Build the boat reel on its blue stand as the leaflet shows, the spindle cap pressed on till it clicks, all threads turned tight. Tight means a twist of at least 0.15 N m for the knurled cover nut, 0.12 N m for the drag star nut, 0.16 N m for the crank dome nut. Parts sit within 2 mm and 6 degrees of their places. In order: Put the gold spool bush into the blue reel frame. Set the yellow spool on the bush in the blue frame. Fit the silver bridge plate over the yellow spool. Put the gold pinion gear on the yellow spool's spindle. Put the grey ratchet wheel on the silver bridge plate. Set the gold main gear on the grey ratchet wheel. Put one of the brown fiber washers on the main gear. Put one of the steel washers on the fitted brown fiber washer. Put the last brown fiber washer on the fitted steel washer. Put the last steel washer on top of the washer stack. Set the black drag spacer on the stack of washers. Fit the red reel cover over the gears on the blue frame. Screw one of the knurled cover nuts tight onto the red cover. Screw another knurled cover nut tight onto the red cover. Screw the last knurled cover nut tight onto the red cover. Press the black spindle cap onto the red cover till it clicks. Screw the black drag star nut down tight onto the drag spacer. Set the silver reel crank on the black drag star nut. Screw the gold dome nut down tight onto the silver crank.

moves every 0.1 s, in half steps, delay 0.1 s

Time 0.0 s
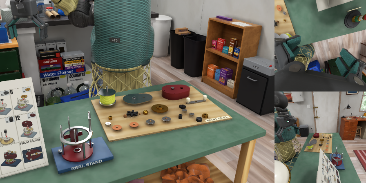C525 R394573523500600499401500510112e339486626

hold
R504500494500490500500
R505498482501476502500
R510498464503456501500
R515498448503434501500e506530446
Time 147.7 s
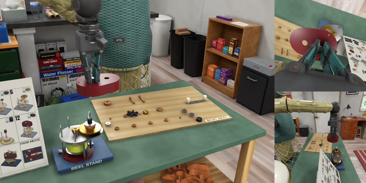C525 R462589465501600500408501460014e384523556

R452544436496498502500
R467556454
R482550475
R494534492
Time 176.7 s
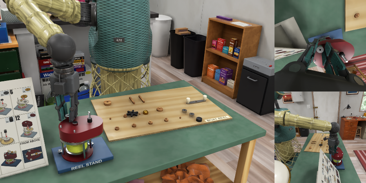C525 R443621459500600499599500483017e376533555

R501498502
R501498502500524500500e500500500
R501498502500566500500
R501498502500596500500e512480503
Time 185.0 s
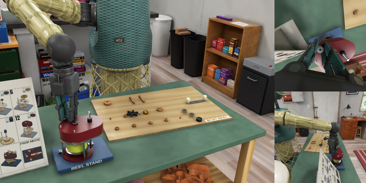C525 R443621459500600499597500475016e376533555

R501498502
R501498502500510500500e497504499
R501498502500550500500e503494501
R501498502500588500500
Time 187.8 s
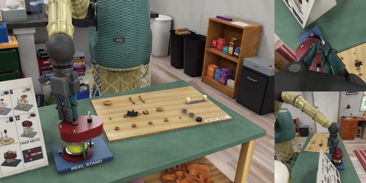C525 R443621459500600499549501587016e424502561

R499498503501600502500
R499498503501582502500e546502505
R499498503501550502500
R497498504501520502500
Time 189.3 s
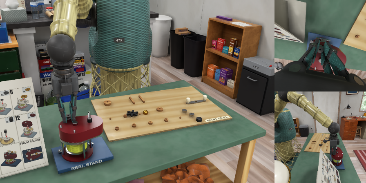C525 R443621459500600499594501534016e438502563

R501498502500500500508
hold
R500500500
hold
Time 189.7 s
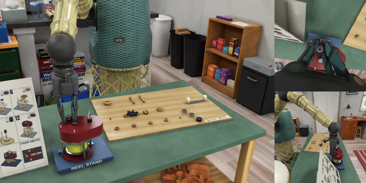C525 R443621459500600499594501534024e438502563

R498500501500488500500
R498500501500470500500
R498500501500440500500
R501500502500414500500
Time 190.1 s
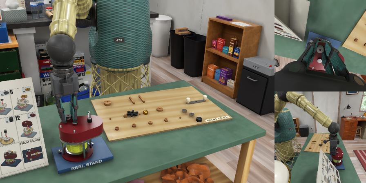C525 R443621459500600499588501548024e436502563

R498500501500400500500e439502493
R500500500500396500500
R500500500500394500500e437510492
R503500501500394500500
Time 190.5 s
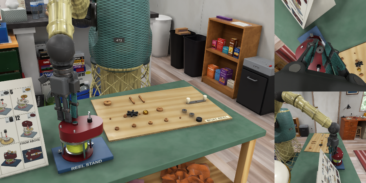C525 R443621459500600499532501595024e425502562

R501498502500396500500
R501498502500396500500e441516492
R500498500500396500500
R500500500500396500500
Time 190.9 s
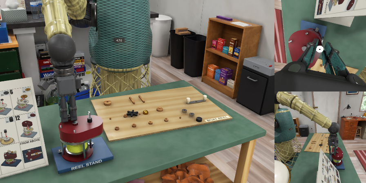C525 R443621459500600499456501590024e412505560

R501500502500396500500e447524490
R503500501500396500500
R500500500500396500500
R500500500500396500500e456528492
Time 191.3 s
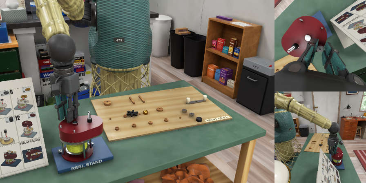C525 R443621459500600499406500533024e401509559

R502500499500394500500
R500498500500396500500e459532493
R501500502500396500500
R501500502500396500500
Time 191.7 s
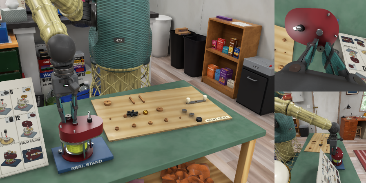C525 R442621459500600499410499457024e392515558

R500500500500396500500e468530493
R502500499500396500500
R500500500500396500500e471532494
R501500502500394500500
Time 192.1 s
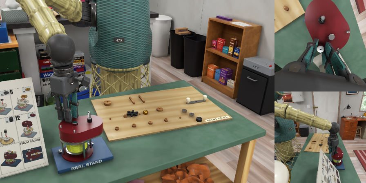C525 R443621459500600499466499406024e385521557

R500498500500394500500
R503500501500398500500e480528494
R502500499500418500500
R500500500500446500500
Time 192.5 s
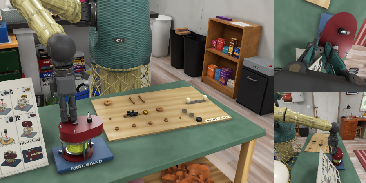C525 R443621459500600500540500408024e380528556

R501500502500472500500
hold
R500498500500498500500
R500498500500500500484
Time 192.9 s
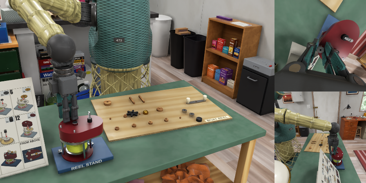C525 R443621459500600500556500417024e379529555

hold
hold
hold
R501498502500504500500
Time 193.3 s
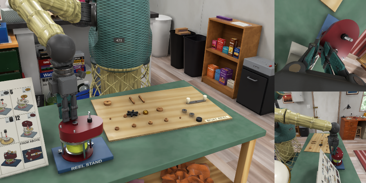C525 R443621459500600500556500417017e379529555

R501498502500536500500
R501498502500578500500e513484500
R502498504500602500500
R502498504500608500500e521474503
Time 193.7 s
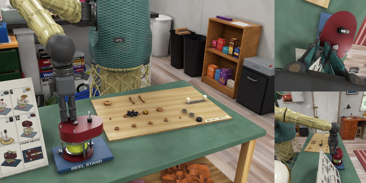C525 R443621459500600499522499403016e380527556

R502498504501610502500
R502500504501610502500
R502500504500610500500e529470504
R502500504502610499500
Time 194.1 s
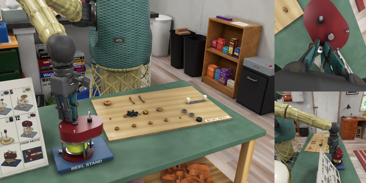C525 R443621459500600499445499416016e386521557

R499500503502610499500
R500500504503610501500e536472505
R500500504501610502500
R500500504501608502500
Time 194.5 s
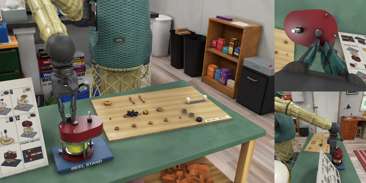C525 R443621459500600499402500481016e392515558

R500500504501610502500e545474505
R500500504503610501500
R500500504502610499500
R500500504500608500500
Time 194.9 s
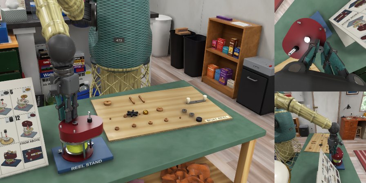C525 R443621459500600499424501565016e404508559

R500500504501594502500e545482505
R499500503501574502500
R499500503503550501500
R499500503503532501500
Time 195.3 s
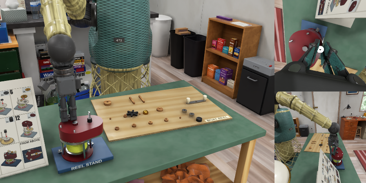C525 R443621459500600499466501594016e411505560

R499500503501524502500
R499500503500524500500
R501498502500496500500
hold
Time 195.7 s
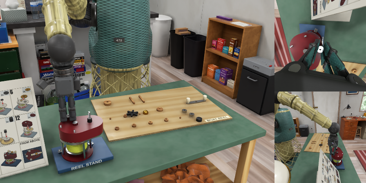C525 R443621459500600499480501598016e414504560

hold
hold
hold
R500498500500500500510
R500498500500500500508
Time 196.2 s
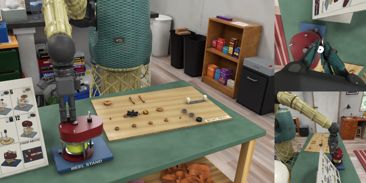C525 R443621459500600499475501597016e413505560

hold
hold
R501498502
R501488502
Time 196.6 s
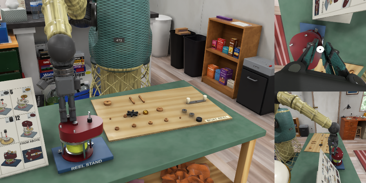C525 R443621459500600499475501597024e413505560

R503472501500498500500
R512448507500488500500
R528430518500476500500
R554436534500468500500e502462528
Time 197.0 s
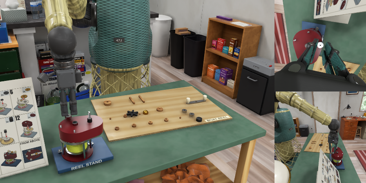C525 R446611460500600499466501594024e413499564

R576454548500464500500e510464526
R588478556501464502500e521470521
R593492556501464502500e528476518
R596504558502462499500
